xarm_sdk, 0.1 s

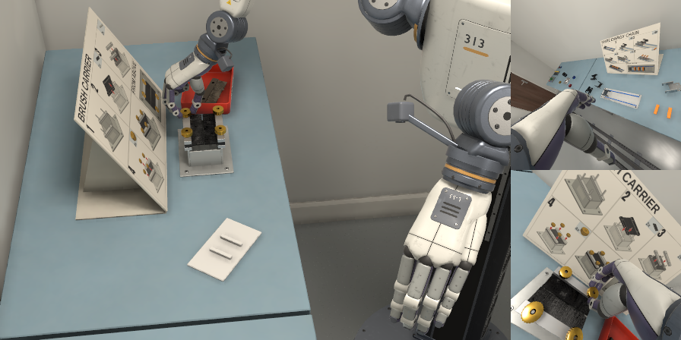R 154 -648 955, 0 1 -100, 67 -75 0, 17, tips 13 31 124, 24 62 125, 7 63 125, -10 42 56, -22 42 51. L 629 68 1284, 0 0 -100, -100 0 0, 96, tips 15 12 123, 21 -106 124, 4 -106 125, -13 -107 122, -28 -104 102. Camera 1237 217 1998, -63 -40 -66, -52 85 -1
right.set_servo_cartesian([153.6, -648.1, 955.4, -179.9, -0.4, 41.8])
right.set_gripper_position(150)
right.move_thumb(12.6, 30.7, 123.8)
right.move_index(24.3, 62.1, 125.0)
right.move_middle(6.9, 63.3, 125.2)
right.move_ring(-9.9, 42.3, 56.0)
right.move_little(-22.1, 42.2, 50.7)
left.set_servo_cartesian([629.4, 68.4, 1284.4, 180.0, 0.1, -89.9])
left.set_gripper_position(850)
left.move_thumb(15.1, 12.0, 123.1)
left.move_index(21.1, -105.7, 124.2)
left.move_middle(4.0, -106.2, 125.3)
left.move_ring(-12.5, -106.9, 121.5)
left.move_little(-28.1, -104.4, 102.2)

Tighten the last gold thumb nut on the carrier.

right.set_servo_cartesian([153.9, -649.5, 955.4, -180.1, 0.1, 34.7])
right.set_gripper_position(16)
right.move_thumb(20.5, 46.9, 119.8)
right.move_index(23.0, 57.0, 123.5)
right.move_middle(6.3, 55.9, 122.3)
right.move_ring(-10.8, 43.1, 56.1)
right.move_little(-21.8, 42.2, 50.6)
left.set_servo_cartesian([629.3, 68.0, 1284.8, 180.0, 0.0, -89.9])
